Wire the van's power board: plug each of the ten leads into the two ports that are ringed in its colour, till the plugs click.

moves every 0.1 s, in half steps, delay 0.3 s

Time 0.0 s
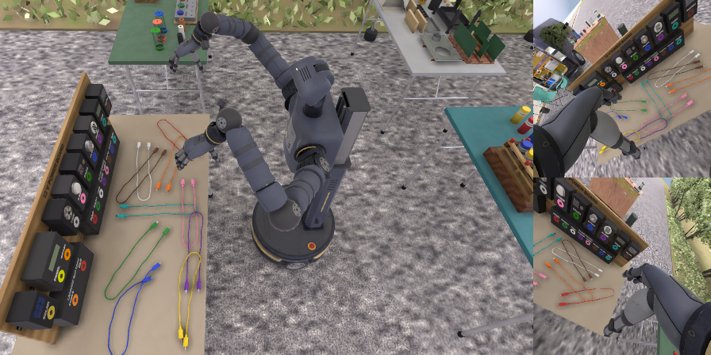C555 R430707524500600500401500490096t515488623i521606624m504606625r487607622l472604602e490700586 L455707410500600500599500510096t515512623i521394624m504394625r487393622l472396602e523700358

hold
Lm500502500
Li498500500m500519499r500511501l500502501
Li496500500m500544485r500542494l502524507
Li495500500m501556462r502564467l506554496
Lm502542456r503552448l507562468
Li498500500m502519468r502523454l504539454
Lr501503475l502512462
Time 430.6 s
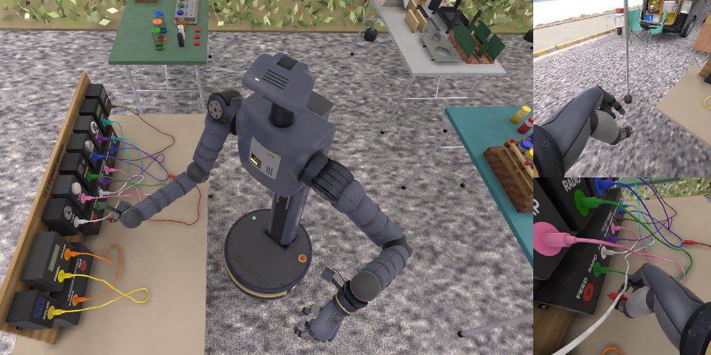C555 R357799400435575487503520598002t516535625i516560626m507545564r490543557l479541552e442765438 L535733293451585519535500594014t515474625i515433625m507457574r490460566l479461560e620737351

Rt500508498i501491498
R500500500m500500501r500500501l500500501
Ri501491497r500499501
Rt500509498i501490497
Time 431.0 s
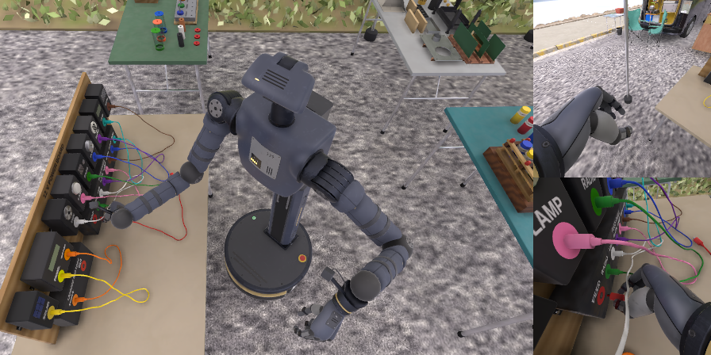C555 R350799400435575487503520598002t516535624i516560626m507545563r490543556l478542551e438763436 L535733293451585519535500594014t515474625i515433625m507457574r490460566l479461560e620737351

hold
hold
hold
R496500501501494506500t501510497i502489497l501499500
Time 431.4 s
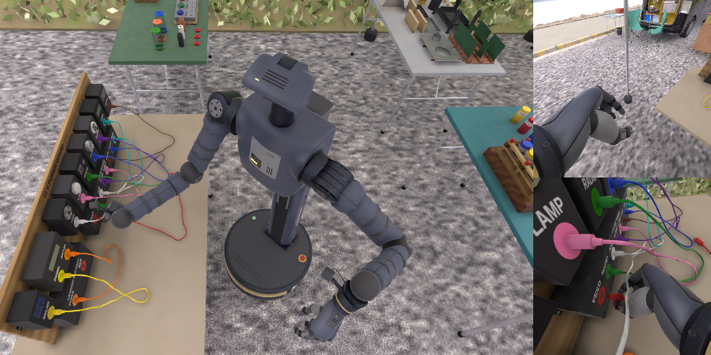C555 R350799400435575487503520598003t515534625i516559626m507545564r490543557l478542552e438763436 L535733293451585519535500594014t515474625i515433625m507457574r490460566l479461560e620737351

R491500502500488510500t501511497
R489500502500490508500
R488500499
R486500499500502500500i502488496r500501499l500501500
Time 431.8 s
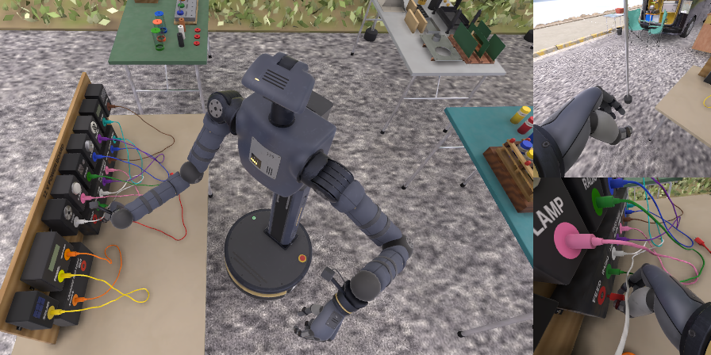C555 R350799400434574486501520598003t515534625i515560626m507545564r490542557l478542552e438763437 L535733293451585519535500594014t515474625i515433625m507457574r490460566l479461560e620737351

R488500497
R492498498500502500500
R496498499500502500500t502513496i502486496m500500499
Rt502515496i502485495
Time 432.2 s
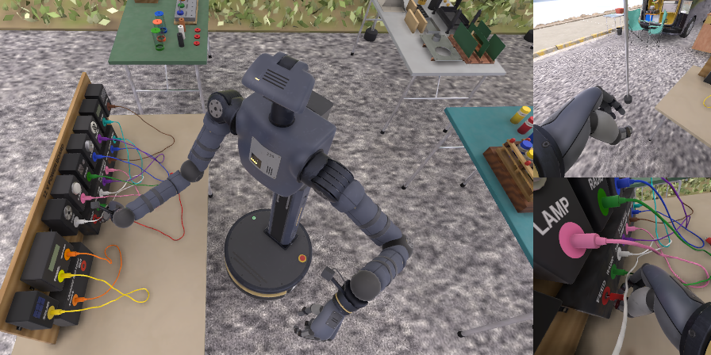C555 R347799400432571484497520598002t515535625i516560626m507545564r490542557l479541552e437763438 L536733293451585519535500594014t515474625i515433625m507457574r490460566l479461560e620737351

Rt502516495i502483494l500500499
Rt503518494i503481493
R496500499t503519493i503480492
Rt503521492i504478491
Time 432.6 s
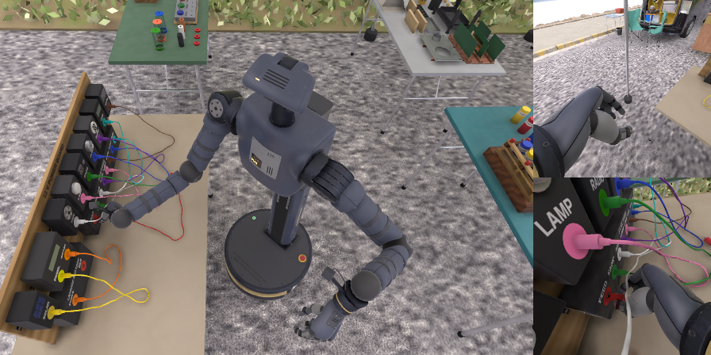C555 R347799400432572485498520598002t514535625i516560627m507545563r490543557l478542552e437763437 L536733293450585519535500594014t515474625i515433625m507457574r490460566l479461560e620737351

R496500501t504525490i505474489
R494500501t504526489i505473488
R492500500500504500500
R490500498500508498500
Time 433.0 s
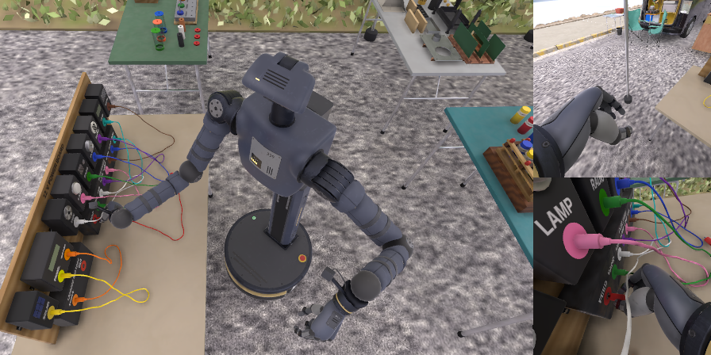C555 R347799400432572485498519598001t514536625i515559626m507545563r490543556l478542551e437763437 L536733293450585519535500594014t515474625i515433625m507457574r490460566l479461560e620737351

R486500497499510498500
R482500496499510498500
R479500493500512500500
R478500491500512500500 L498500500
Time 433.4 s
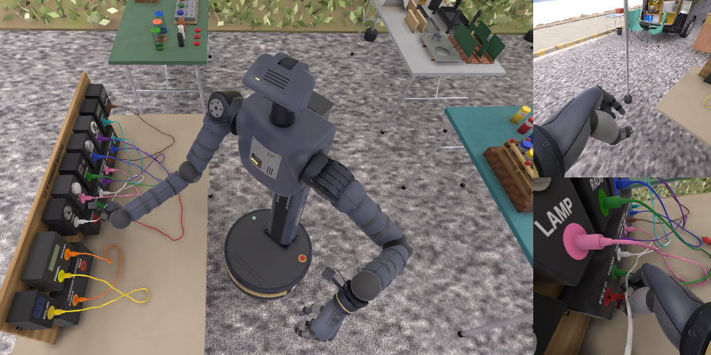C555 R347799400432572486500519598001t512537624i516560626m507545563r490543556l478542551e436762436 L536733293450585519535500594014t515474625i515433625m507457574r490460566l479461560e620737351

R476500488500510498500
R474500490499510498500
R474500490498508500500
hold
